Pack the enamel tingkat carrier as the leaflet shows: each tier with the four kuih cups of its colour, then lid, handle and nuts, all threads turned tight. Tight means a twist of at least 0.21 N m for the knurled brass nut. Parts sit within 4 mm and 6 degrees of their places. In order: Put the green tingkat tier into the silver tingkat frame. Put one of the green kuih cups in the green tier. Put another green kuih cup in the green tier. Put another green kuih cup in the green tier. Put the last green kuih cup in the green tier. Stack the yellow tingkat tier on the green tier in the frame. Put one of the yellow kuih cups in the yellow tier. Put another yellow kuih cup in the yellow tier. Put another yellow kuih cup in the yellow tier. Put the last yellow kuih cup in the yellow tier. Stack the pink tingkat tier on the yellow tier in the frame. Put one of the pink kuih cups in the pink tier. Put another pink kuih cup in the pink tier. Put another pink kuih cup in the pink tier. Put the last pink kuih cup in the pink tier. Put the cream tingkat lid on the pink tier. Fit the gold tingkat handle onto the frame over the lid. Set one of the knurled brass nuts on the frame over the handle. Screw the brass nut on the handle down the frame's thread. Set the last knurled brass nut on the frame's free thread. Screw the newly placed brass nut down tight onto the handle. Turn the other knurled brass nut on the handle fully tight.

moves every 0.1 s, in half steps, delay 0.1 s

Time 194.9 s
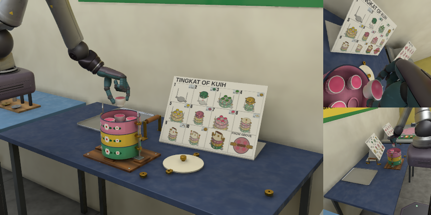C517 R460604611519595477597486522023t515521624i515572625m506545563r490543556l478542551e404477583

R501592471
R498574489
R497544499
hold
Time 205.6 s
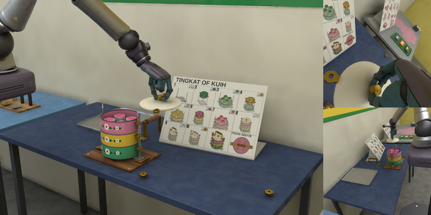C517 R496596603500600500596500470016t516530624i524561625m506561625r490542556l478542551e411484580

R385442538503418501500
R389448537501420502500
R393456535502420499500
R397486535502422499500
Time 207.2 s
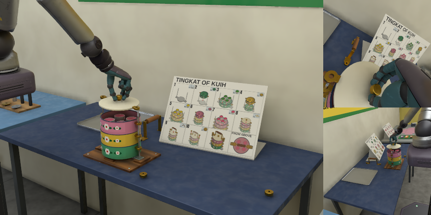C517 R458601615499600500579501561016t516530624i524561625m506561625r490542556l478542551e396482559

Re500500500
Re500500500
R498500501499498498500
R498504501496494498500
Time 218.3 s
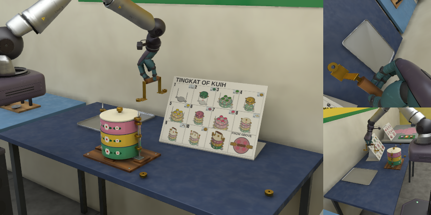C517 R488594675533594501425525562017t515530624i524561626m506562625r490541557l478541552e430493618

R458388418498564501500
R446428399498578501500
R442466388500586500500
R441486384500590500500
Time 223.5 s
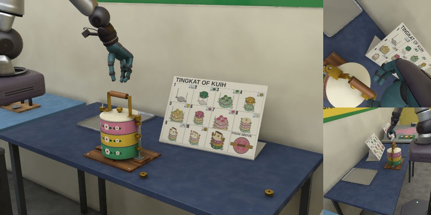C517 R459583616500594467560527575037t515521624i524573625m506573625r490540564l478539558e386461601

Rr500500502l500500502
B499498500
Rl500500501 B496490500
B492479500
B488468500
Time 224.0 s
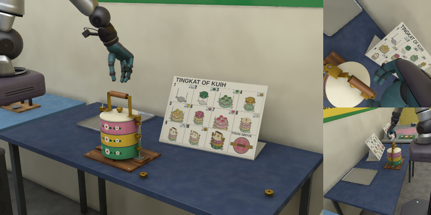C517 R460583614500594467560527575037t515521624i524573625m506573625r490540566l478539560e387461599

B485458500
B482449500
B480443499
B478438499
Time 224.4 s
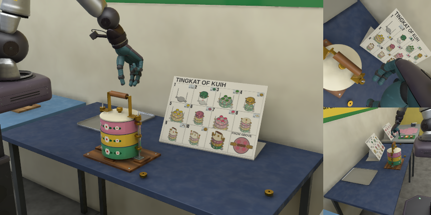C517 R471583597500594467560527575037t515521624i524573625m506573625r490540566l479539560e397461585

B477436500
B476435500
B477437499
B479441499
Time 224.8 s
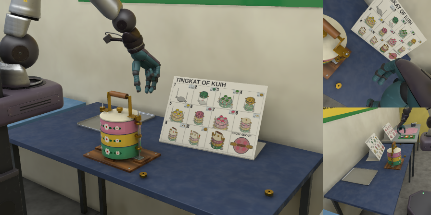C517 R486583573500594467560527575037t515521624i524573625m506573625r490540566l479539560e412461561

B481447500
B483454500
B486463500
B490474500
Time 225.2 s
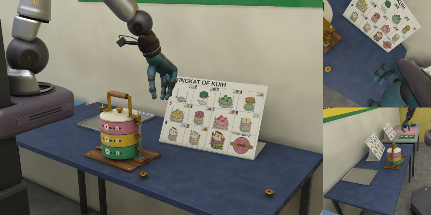C517 R499583553499594467560527575037t515521624i524573625m506573625r490540566l479539560e425461540

B495485500
hold
hold
hold
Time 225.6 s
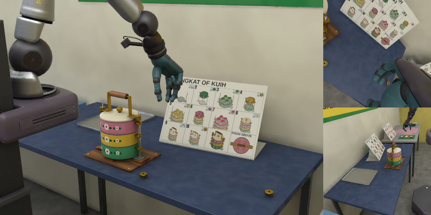C517 R502583549499594467561527575037t515521624i524573625m506573625r490540566l479539560e429461534

hold
hold
R495500503503500501500t500497500i500504500m500503500
R489504509508498502500
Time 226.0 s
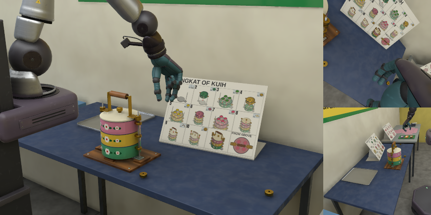C517 R502583549499594467561527575037t515520624i524573625m506573625r490540566l479539560e429461534

R477532521515496505500
R468564529520496506500
R462588535524496509500
R462596535526496508500
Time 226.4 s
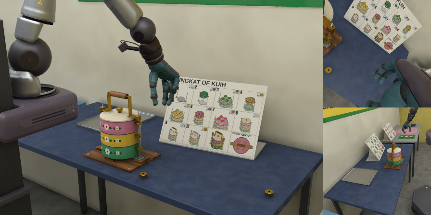C517 R498589553497597475558522578043t515518624i524576625m506576625r490540566l479539560e433462532

R464594533526496508500e613552401
R467580527523496507500e608562378
R471568522518496506500e599582344
R475556520515496505500e589606312
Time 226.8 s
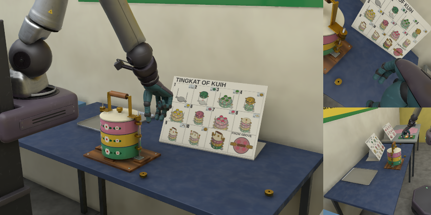C517 R493605559493599487556514582043t515518624i524576625m506576625r490540566l479539560e450469519

R478548518515498505500e576628309
R484542519515498502500e560630337
R485550521515498502500
R479578527518498506500e559660394
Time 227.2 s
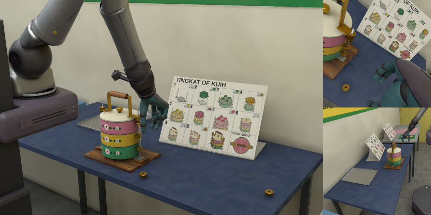C517 R489613562490599494554510584043t515518624i524576625m506576625r490540566l479539560e464487491

R472606531520498506500e561694404
R471624529520496506500e550712416
R473630526516496504500e533712435
R481626519512498504500e515690451
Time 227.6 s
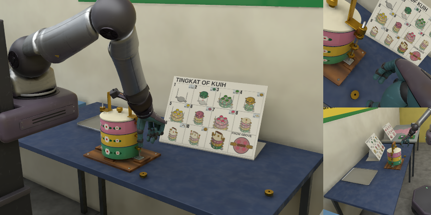C517 R485630567487599505552503585043t515518624i524576625m506576625r490540566l479539560e473516475

R485618514
R491594508
R493570504503500501500
R496538500
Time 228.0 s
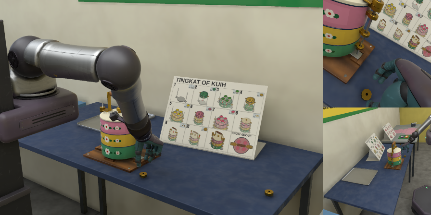C517 R483648569485598508552501586043t515518624i524576625m506576625r490540566l479539560e476543469

hold
R497504499
hold
hold
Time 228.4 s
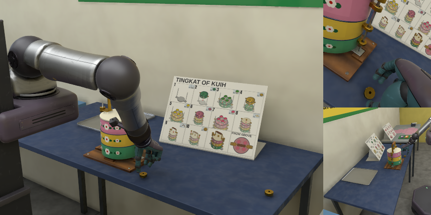C517 R483652569485598509552500586043t515518624i524576625m506576625r490540566l479539560e475549468

R499514503499500498500
R498528504
R498540504
R497542502
R498530501
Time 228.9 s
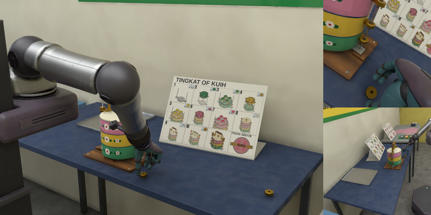C517 R483655570485598509552500586043t515518624i524576625m506576625r490540566l479539560e475553469

hold
R500506500
hold
hold
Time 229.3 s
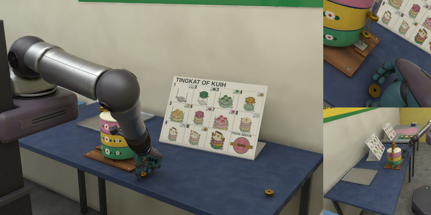C517 R483659570485599509552500586043t515518624i524576625m506576625r490540566l479539560e475556469

hold
Rt500506500i500495500m500495500
hold
Rt500506500i500495500m500495500
Rt500505500i500495500m500495500
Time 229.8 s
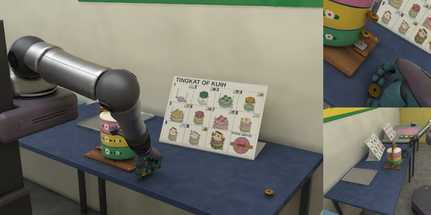C517 R483659570485599509552500586034t515523624i524572625m506571625r490540566l479539560e475556469

Rt500504500i500495500m500495500
Rt500504500i500495500m500495500
Rt500505500i500495500m500495500
Rt500500499i500495500m500495500
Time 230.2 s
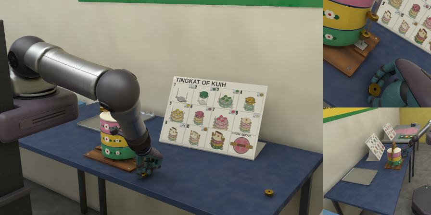C517 R483659570485599509552500586024t515527625i524566625m506566625r490540566l479539560e475556469

Rt500503499i500499499m500499499
R497500499t501509498i499498499m500498499r500500499l500500499
Rt502515497i499496499m500496498r500500497l501500497
Rt502515496i499493498m500494497
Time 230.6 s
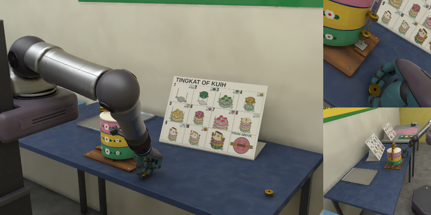C517 R483659570485599509552500586022t515528624i524565625m506565625r490540565l478539559e475557469

R498490501t501514496i499492498m500493497r500500497l501501497
R498474501m500492497r500500497e502478499
R499444503500498500500r500500497l500500498e507448503
R499410505500496500500r500500497l500500498
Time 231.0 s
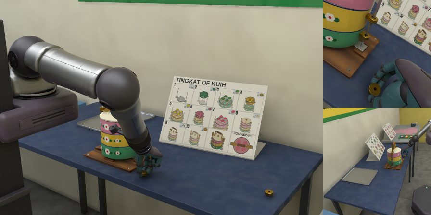C517 R483657570485599509552500586020t515529624i524565625m506564625r490540561l479540555e475555469

R497376514500490500500
R495350526500480500500r500501497l500501498e524300567
R491346538500472500500
R491354550500466500500
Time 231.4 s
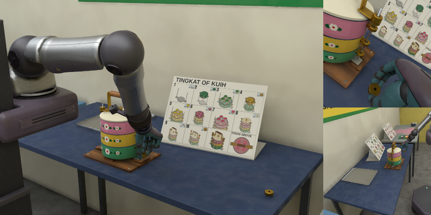C517 R482638572485599508546500589020t515529624i524565625m506564625r490541558l479540553e478535473

R489366556500462500500r500501499l500501499
R490366569500454500500e441274714
R489356582500444500500e409304712
R485348591501438502500m499493498r499501499l500501499e393348682
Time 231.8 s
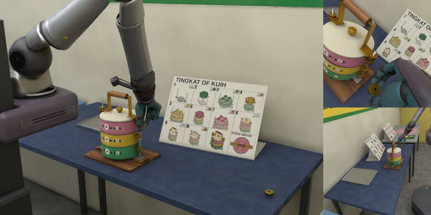C517 R481616581484599504525500597020t515529624i524565625m506564625r490542557l478541552e476496500

R481348591499434503500
R481390584499438503500
R484446573498444501500
R489502551498460501500
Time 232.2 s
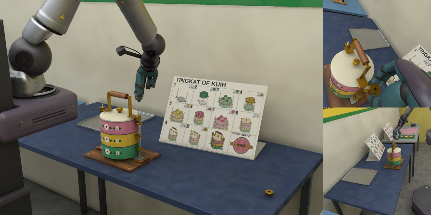C517 R479594596483599498489500599020t515529624i524565625m506564625r490542556l478542551e460475525

R496532528
R496534509
hold
hold
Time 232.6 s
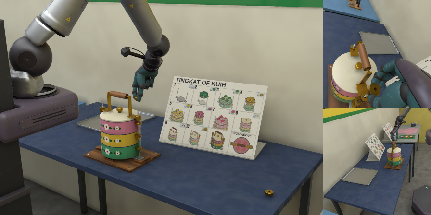C517 R478598601483598495476501597020t515529624i524565625m506564625r490542556l478542551e464479532

hold
hold
Re506506491
R499500498e517512473
Re526522458
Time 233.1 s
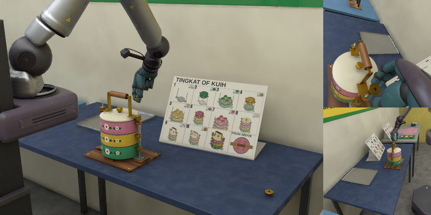C517 R478598601483598495476500597020t515529624i524565625m506564625r490542556l478542551e465480531

Re532528448
Re533532443
Re533536443
Re531536446
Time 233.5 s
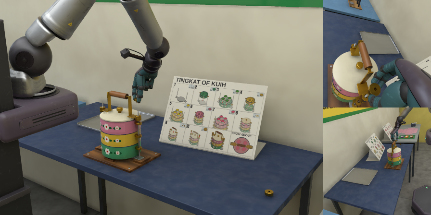C517 R478598601483598495476500597020t515529624i524565625m506564625r490542556l478542551e470483524

hold
hold
hold
hold
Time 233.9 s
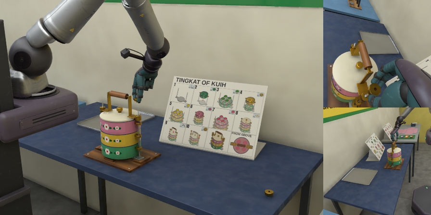C517 R478598601483598495476500597020t515529624i524565625m506564625r490542556l478542551e473488517

hold
R499512498
R497528499
R498544501
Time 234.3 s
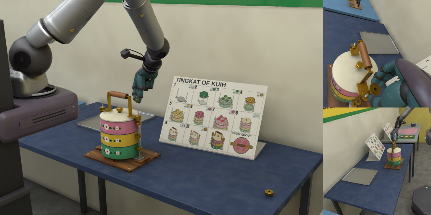C517 R478599601483598495476500597020t515529624i524565625m506564625r490542556l478542551e473488517

R498548501502502499500
R499540498502510499500
R498528497500518500500
R498516497500522500500
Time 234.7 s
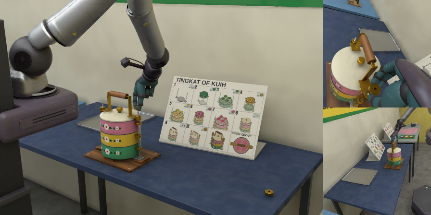C517 R478607601483598496479500598020t515529624i524565625m506564625r490542556l478542551e478493518

R496510498500520500500
hold
hold
hold
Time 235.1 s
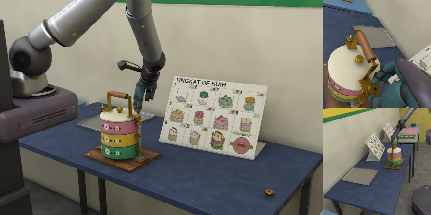C517 R477608601482598498489500599020t515529624i524565625m506564625r490542556l478542551e478493517

hold
R499502498500506500500
R499506498500510500500
R499510498500516500500
R499510498500522500500
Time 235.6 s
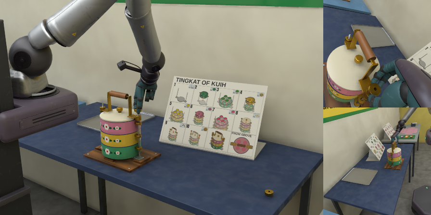C517 R478609601482598498491500600020t515529624i524565625m506564625r490542556l478542551e478494517

R497508499500538500500
R496506498502558499500
R496502498500592500500
R495500496500622500500
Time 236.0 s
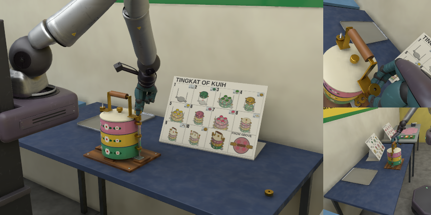C517 R478611601482598502510500600020t514529624i524564625m506563625r490542556l478542551e477493516

R493500497499644498500e491484547
R492500495499654498500
R492500495497658499500e509512611
R491500496497654499500e510524632
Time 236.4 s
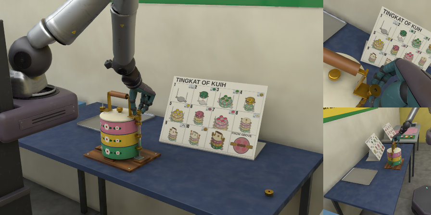C517 R477611601487598514574500567020t512528624i524563625m505563625r490542556l478542551e476491521

R491500496497638499500t505515496r500501500e509530626
R490500499497614499500e504532607
R492500498497574499500
R493500500
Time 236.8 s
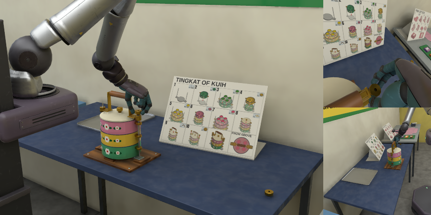C517 R477611601500598518600501494020t513528624i524563625m505563625r490543556l478542551e477494540

hold
R496500500500504500500
Ri498492497m501493497
hold
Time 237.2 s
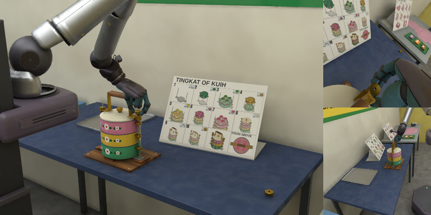C517 R477611601504598517598500478020t515529624i524564625m505564625r490543556l478542551e477496544

hold
R498498501500496500500t501507499i499496499m500496499
R500498500500490500500t499500500i500500501m499500500
R502498499500476500500t500498500i500502500m499502500
R502498499500458500500t500497500i500503500m500503500
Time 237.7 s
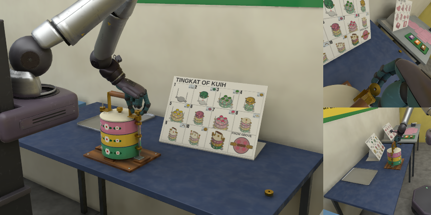C517 R477611601504599517598500479022t515528624i524566626m506565625r490543556l478542551e477496544

R504498500500422500500
R504498500500390500500e497474399
R504498500503366501500m500501500r500499501l500499501
R502498499503354501500
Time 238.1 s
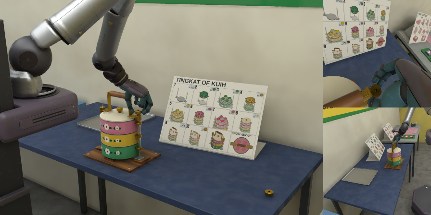C517 R477611602497599517599500515028t515525624i524568625m506568625r490543556l478542551e476492536

R502498499502350499500
R501498497502348499500
R502498496502350499500t500501499
R504500495500352500500e525534480
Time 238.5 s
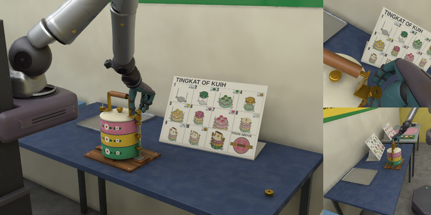C517 R477610603486598510557500582029t515524625i524568625m506568625r490542557l478541552e475490520

R504500495500368500500t499502499
R502500496500392500500
R501498497500430500500t498502500
R499498498500462500500t499502500
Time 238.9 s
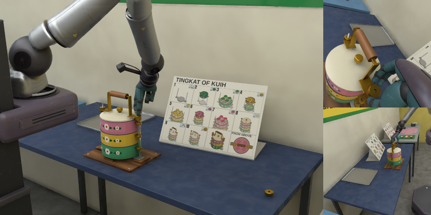C517 R477611602483599497485500599029t515524624i524568625m506568625r490542557l478541552e479496518

Rt500501500
Rt501500500
hold
hold
